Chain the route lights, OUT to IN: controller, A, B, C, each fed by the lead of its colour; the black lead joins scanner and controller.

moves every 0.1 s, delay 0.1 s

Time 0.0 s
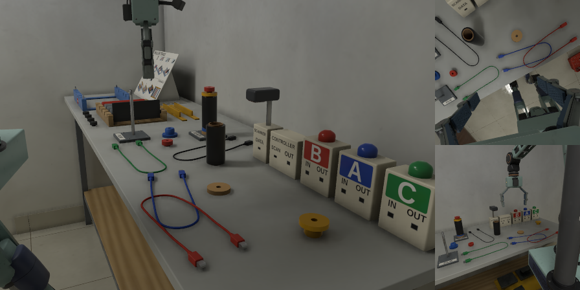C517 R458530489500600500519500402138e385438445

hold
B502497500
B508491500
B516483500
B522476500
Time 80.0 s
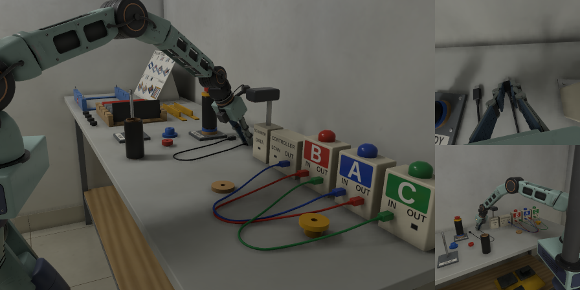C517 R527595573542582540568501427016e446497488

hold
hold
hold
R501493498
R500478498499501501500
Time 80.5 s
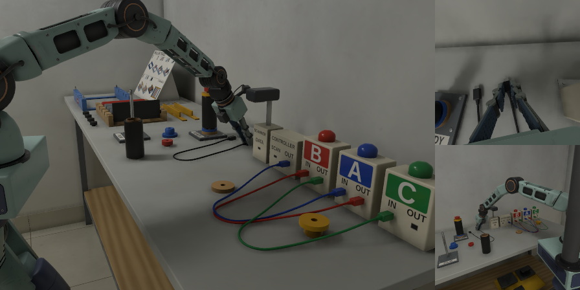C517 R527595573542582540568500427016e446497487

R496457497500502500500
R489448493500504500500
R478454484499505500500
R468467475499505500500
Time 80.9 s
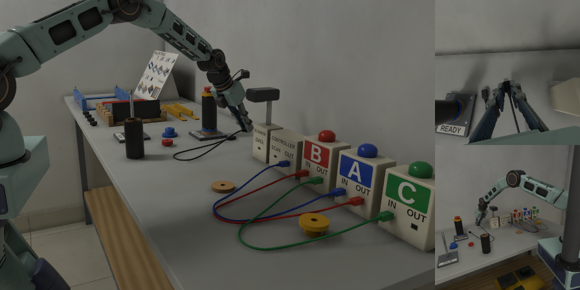C517 R524577571543582538565501424016e438481484

R463482465499505500500
R466494458499505500500
R478500451499505501500
R492500446499506501500
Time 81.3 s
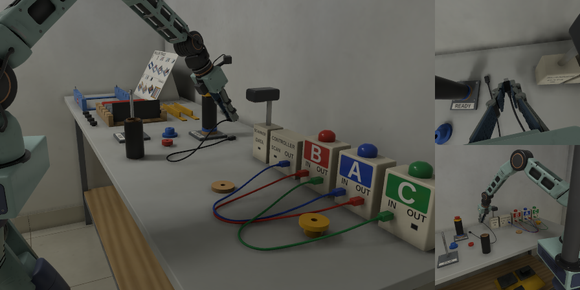C517 R510570557546582535560500420016e426466479

R505500442499506501500
R514501443499506501500
R520502445499506501500
R524502447499505500500
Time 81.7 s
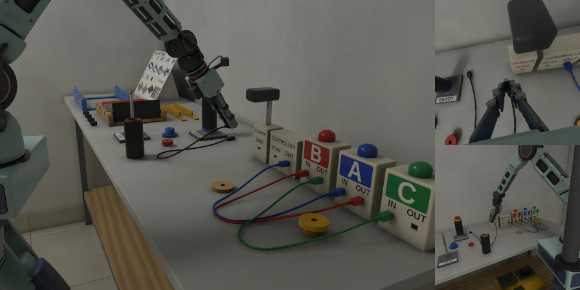C517 R512570530549582530552500415016e426456466

R525505449499505500500
R525512452500505500500
R524526464500504500500
R522538479499503500500
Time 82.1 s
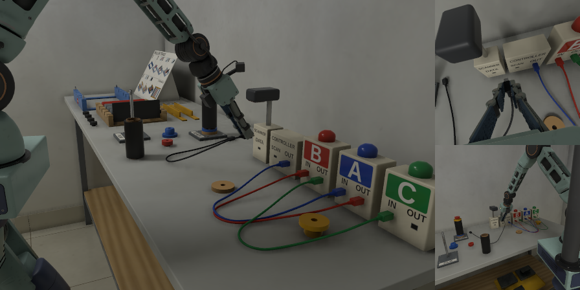C517 R522573510551582526547500411016e432455459

R520535495499502500500
R518524505
R514511507
R510503505
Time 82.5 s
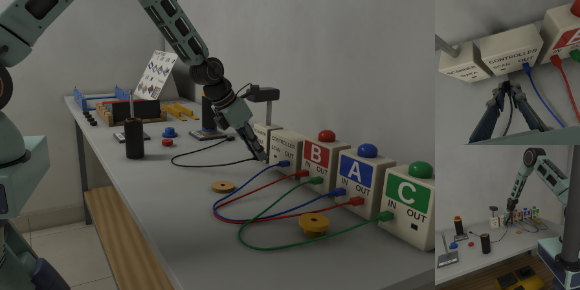C517 R532587507551583524544499410016e444465462

R506499503
R503500501
hold
hold
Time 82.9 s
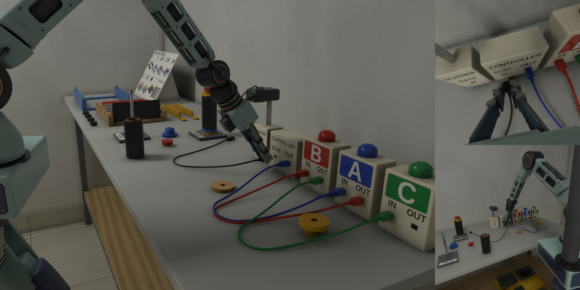C517 R534587508551583524544499410016e445466462

hold
R501498502501500499500
R502497503502500499500
R503498503
R505500502501500500500
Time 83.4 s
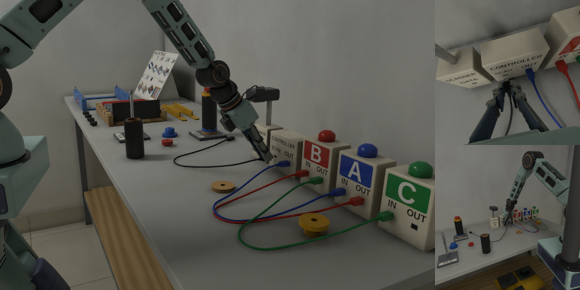C517 R534587508552582525544500410016e445466462

R505501503
R504500503
R504499502
R505500502
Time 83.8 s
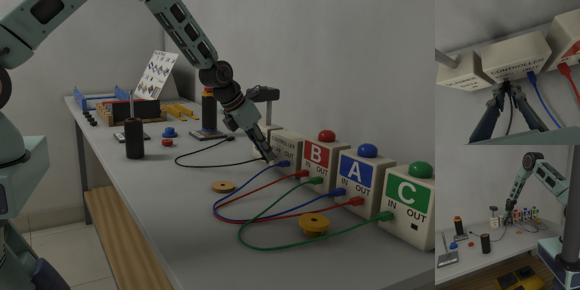C517 R536587509552582526544501410016e446467462

R506500503
R507500503
hold
R506500503
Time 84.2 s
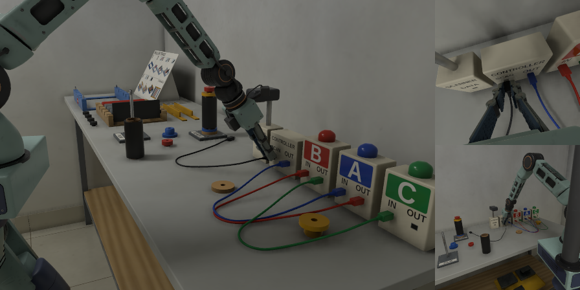C517 R537587510551582525544501410016e447468462

hold
hold
R507501503501500497500
R508501504502500496500
R510502505502500496500
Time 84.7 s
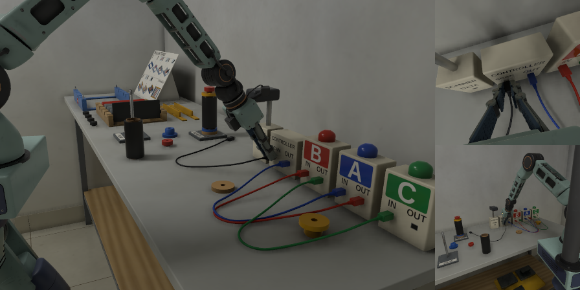C517 R537587510552582526544500410016e447468462

R511503506502500497500
R510503505
R510502505
R506501503500500499500
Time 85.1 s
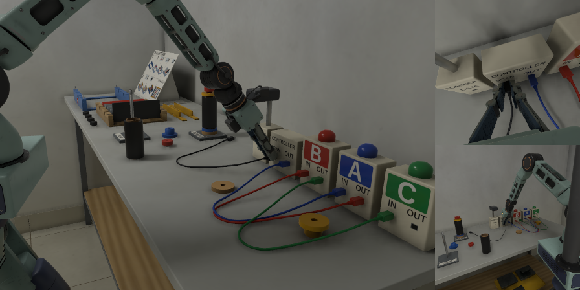C517 R538587510553580527544501410016e447469463

R502499501500500501500
R500499500500500502500
R499499499
R499499499499500500500
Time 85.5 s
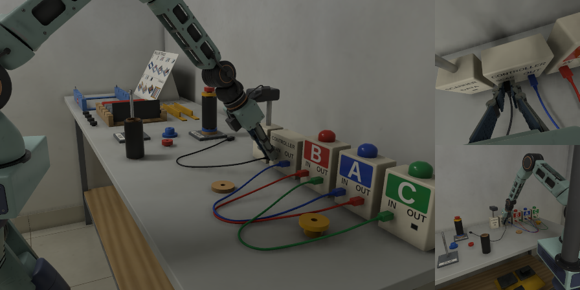C517 R538587510552582526544501410016e447468461

hold
hold
R498499499500500500514
hold
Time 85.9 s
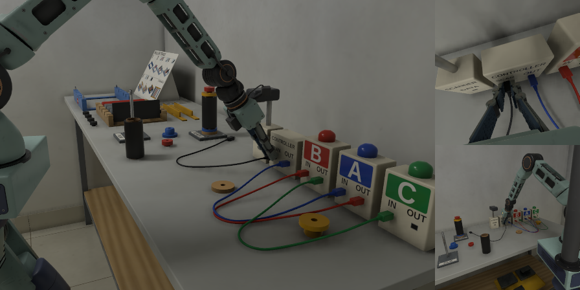C517 R538587510552582525544500410016e447468462

hold
hold
hold
hold
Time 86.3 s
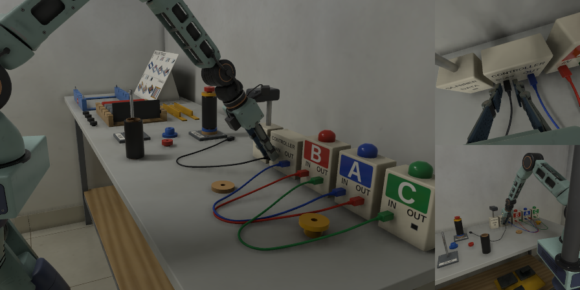C517 R538586510552582525544500410030e447468462

R491489498
R481479499
R469475513500497500500
R462479530500494500500
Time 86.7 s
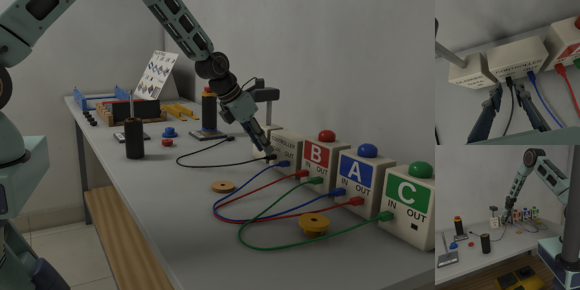C517 R530579512551582527545501411030e439461461

R462487543500492500500
R464493550500490500500
R468497553500489500500
R470500554500488500500
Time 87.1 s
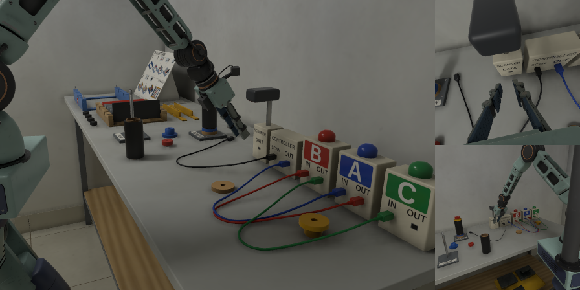C517 R515575530548581533556500417030e432459466

R474500555500487500500
R477500557500487500500
R484500560500488500500
R493501562500488501500
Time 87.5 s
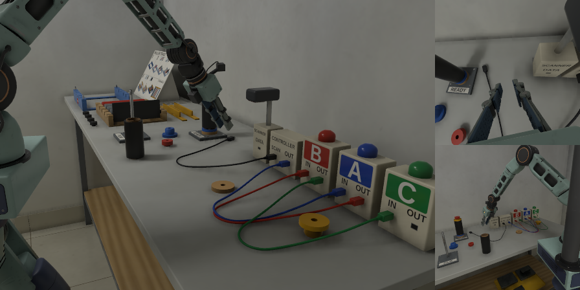C517 R504575555541582541571500429030e430463473

R508502559500489501500
R520504555501490500500
R521511542501493499500
R517517529501495499500
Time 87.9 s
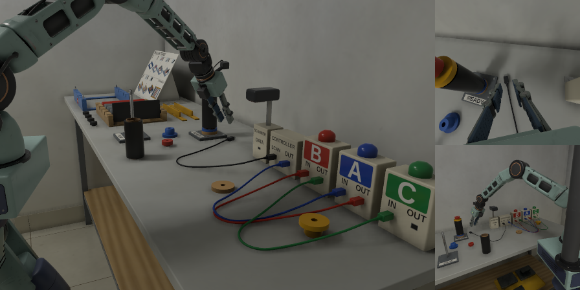C517 R509577581533582546581500442030e441483483

R509518514
R505517505
R501511501
R500505500501500500500
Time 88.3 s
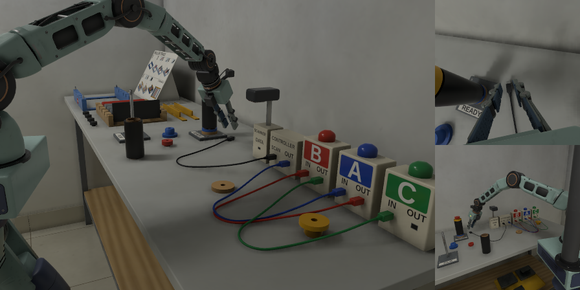C517 R512584585533582547582500443030e444491486

hold
hold
hold
R500507500500502500500
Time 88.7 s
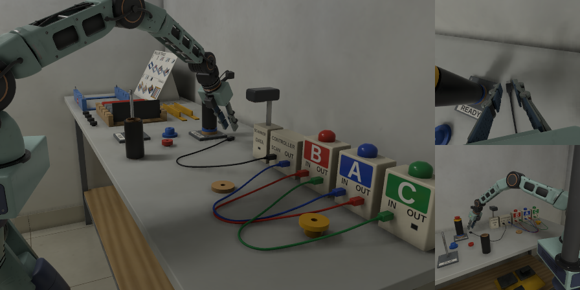C517 R512584585533582548582500443030e444491486

R500515501500504500500
R500521502500506500500
R500522502500506500500
R500518501
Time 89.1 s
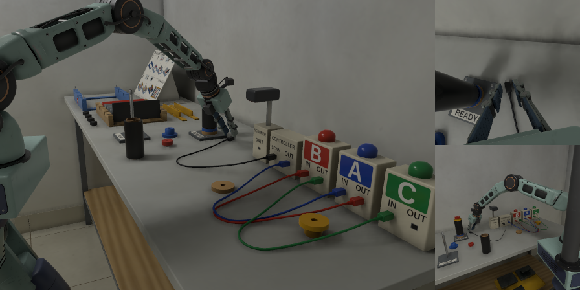C517 R512591586535582545578501438030e442494489

R500514500
R500506500
R500506500499501500490
R500506500499501500490
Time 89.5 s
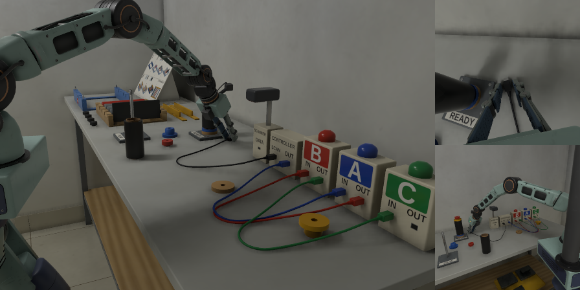C517 R512595586537582545577500436030e441498491

R500506500499500500490
R502506498499500500476
hold
hold
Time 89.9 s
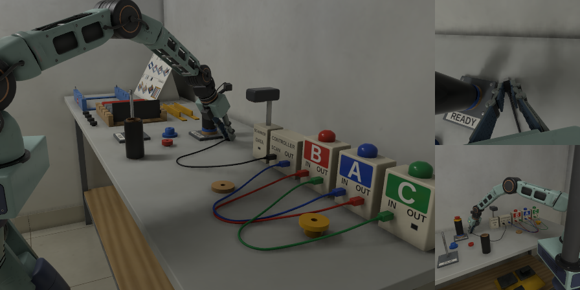C517 R511595587537581545577500436017e441498491

hold
hold
hold
hold
R502492497
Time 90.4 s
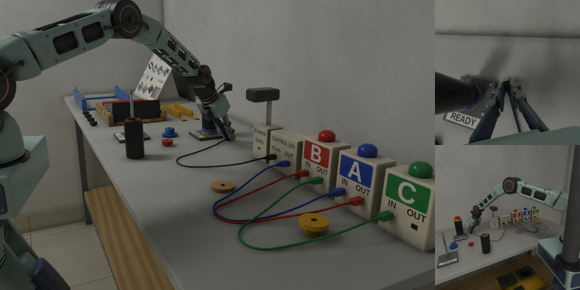C517 R511595587537581545577500436016e441498491

R502477497499501500500
R498458496500503500500
R494450489499506500500
R487458476499507500500
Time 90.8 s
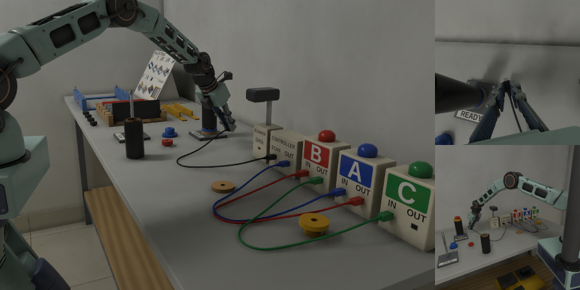C517 R510580584539582542574500433016e437487489

R482469463499508500500
R481484452499508500500
R485495448499509501500
R494500444499509501500
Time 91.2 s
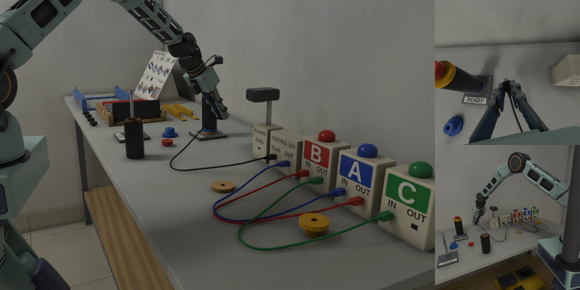C517 R503571567543582538566500425016e427471483

R504499444499509500500
R512500446499509500500
R518501447499509501500
R523505448499509501500
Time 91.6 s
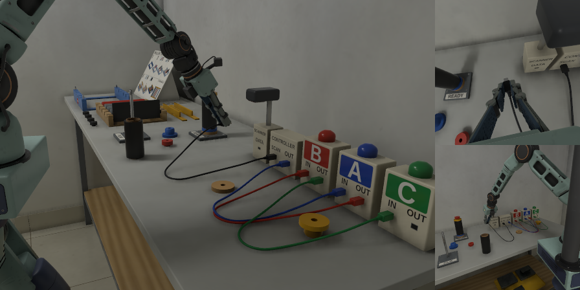C517 R507571541548582531555500416016e422459473

R525511451499508500500
R523524466500507500500
R521536481500506500500
R520534495
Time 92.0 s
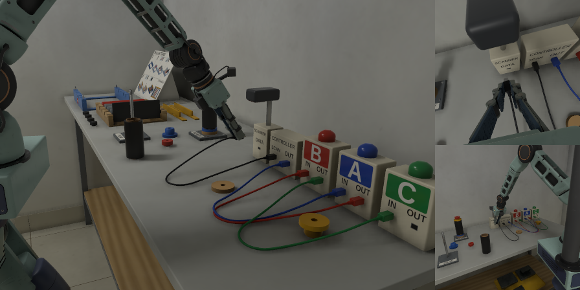C517 R516579525550583526546500411016e427460471

R518523505
R514511507
R510503505500501500500
R506499504
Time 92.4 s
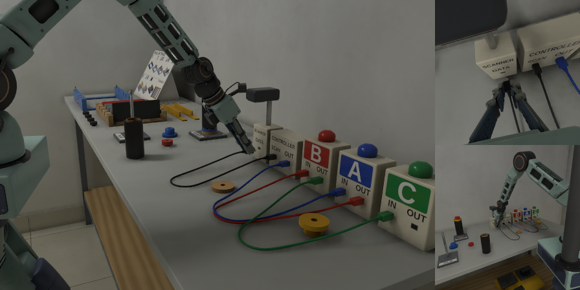C517 R524587527551582524544499410016e434468476

R503499502
R501500501
hold
R500500500
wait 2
R501499502501499499500
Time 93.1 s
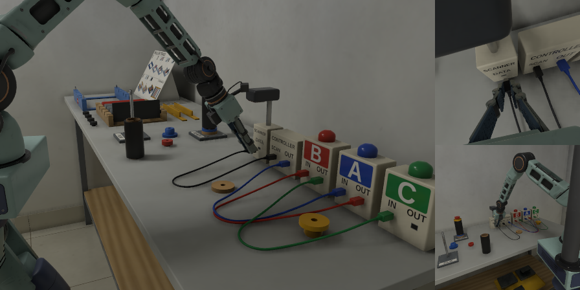C517 R525587527551582524544499410016e435469476

R501499504
R501499503501500499500
R501500502
R503500501
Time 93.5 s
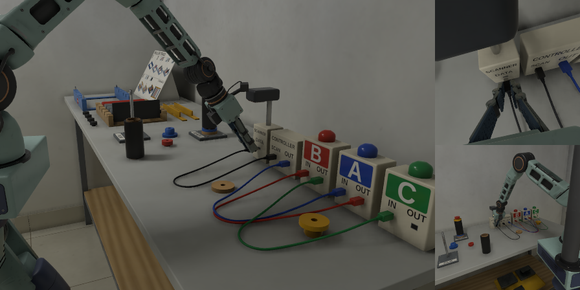C517 R525587529552581526544500410016e435470476

R504500502
R504500502
R504500502
R506500503
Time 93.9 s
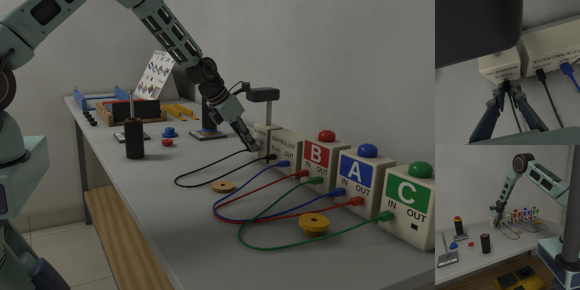C517 R527587529552581526544500410016e436470476

R507500503
R506500503
hold
hold
R507501503501500498500
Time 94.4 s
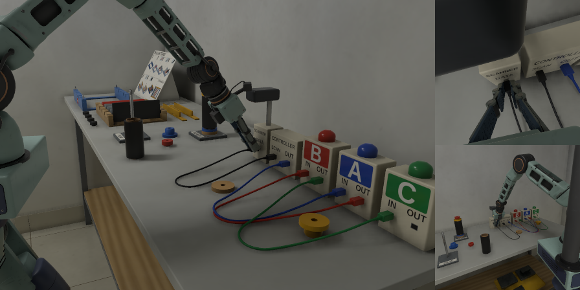C517 R527587529552582525544500410016e437471476

R509502504502499497500
R511503505502499497500
R513504507502500497500
hold
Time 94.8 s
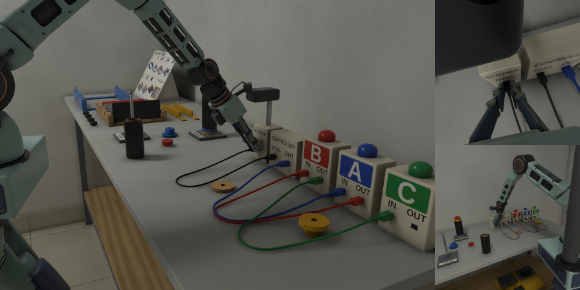C517 R528587530554580527544500410016e437472477

R510503505
R506502503500499500500
R502500501499500501500
R500500500499500501500
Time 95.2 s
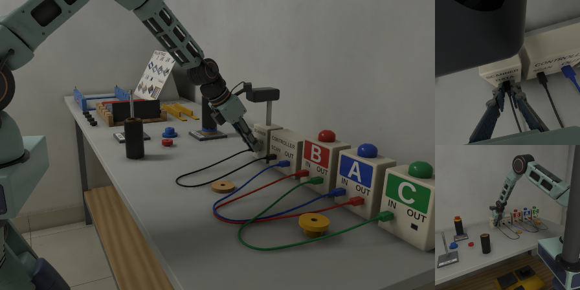C517 R528587530553581526544500410016e437472477

R499500499500500501500
R499500499500500501500
hold
hold
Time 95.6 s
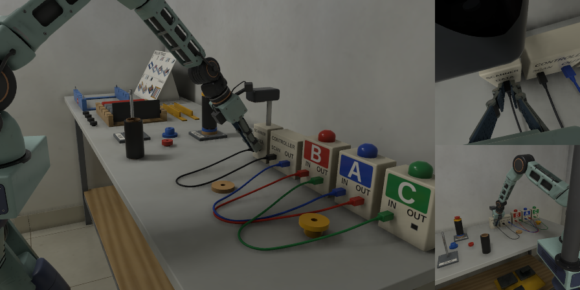C517 R528587530552581526544500410016e437471476

R499500499500500501514
hold
hold
hold
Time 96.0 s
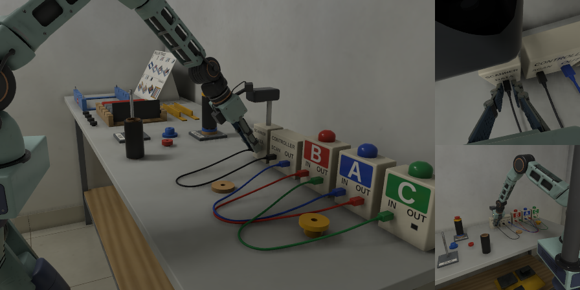C517 R528587530551582526544501410029e438471476

hold
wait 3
R496485498
R492469497500501499500
R485455496500507499500
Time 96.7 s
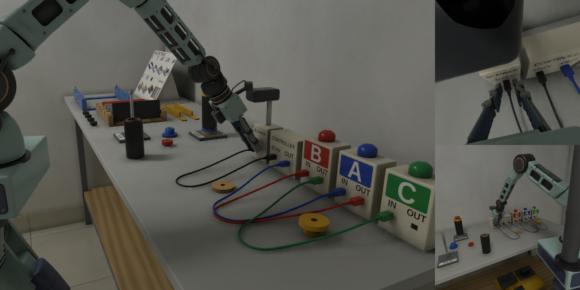C517 R527582529552581526544501410030e434466474

R477449497499513500500
R467449500499518501500
R458455502500521500540
R449466506500524500540
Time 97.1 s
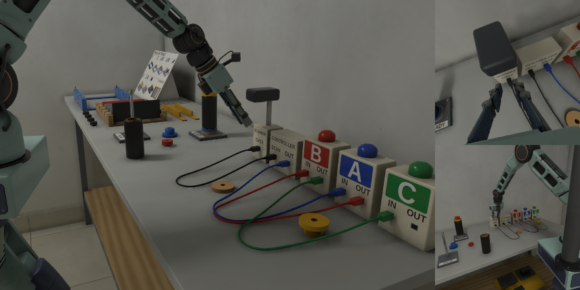C517 R515561528556582515525501403030e411458477

R442476509499526500540
R440487511499528499539
R439494512499528499500
R437499513499528500500
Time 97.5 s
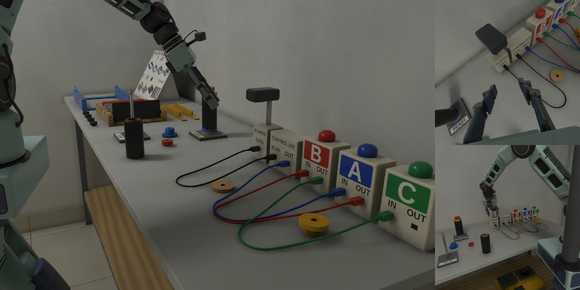C517 R494552531557582496492501400065e393460482

R438500513499528500500
R438501514499527500500
R437502513499526500500
R437503512500524500500
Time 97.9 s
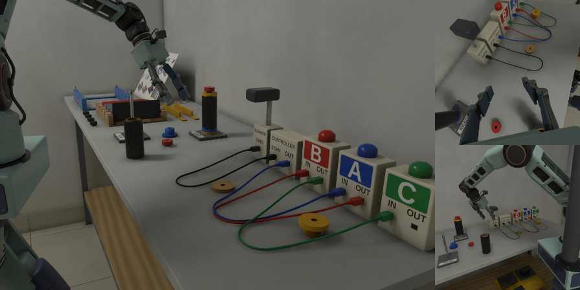C517 R466552537551582473452501412078e379469490

R437505512500522500500
R446507510500517501500
R460509508499511501500
R475512505
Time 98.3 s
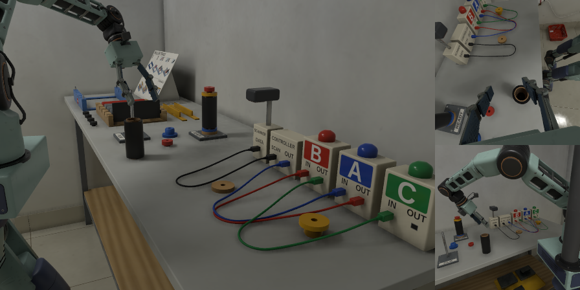C517 R439554542539582458426501432078e372479496

R487514502
R495510500
R499505500
hold
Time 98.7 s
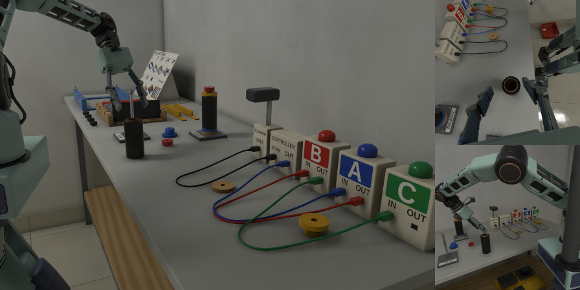C517 R433558543538582456425500434078e370481497

hold
hold
R501508497
R502517495
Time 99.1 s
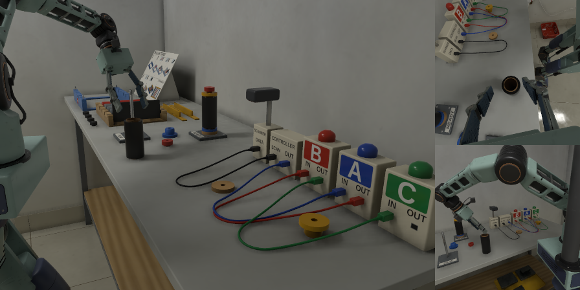C517 R434560542538582456425500434078e370481497

R502524494e493508502
R501526495501500500500
R500521497
R500514499
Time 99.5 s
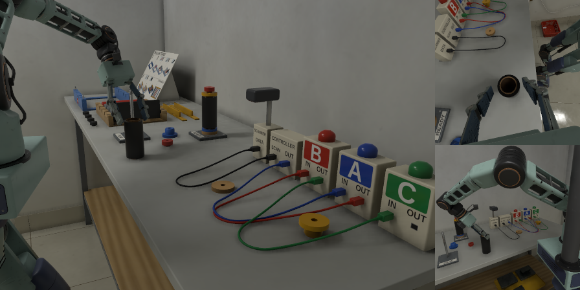C517 R434569541538582457425500434078e368484498

R500508500
hold
hold
R501499500500500500477
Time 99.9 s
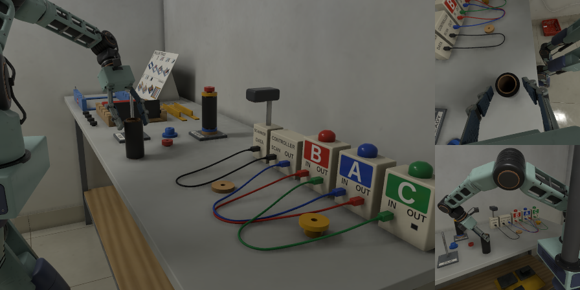C517 R434572540538582457425500434078e368485498

hold
R500500500
hold
hold
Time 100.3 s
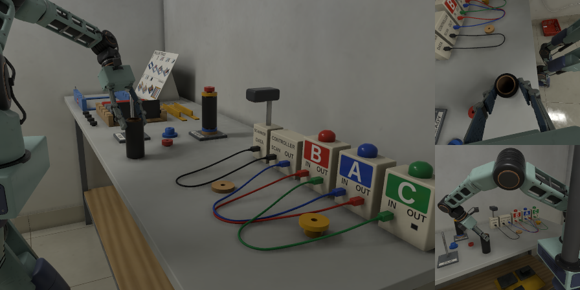C517 R434572540538582457425500434057e368485498

hold
R500500500500500500497
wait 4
R501489500
R504478499
R518473496
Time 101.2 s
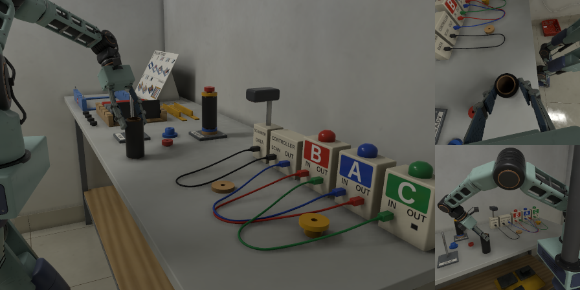C517 R434570540538582457425500434057e368484498

R532476493
R541486492
R546495491
R548499490
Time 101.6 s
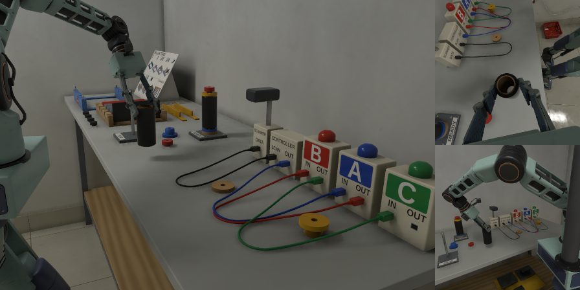C517 R446561538538582457425500434057e375480497

R547500491
R547499491
R547499491
R548499490
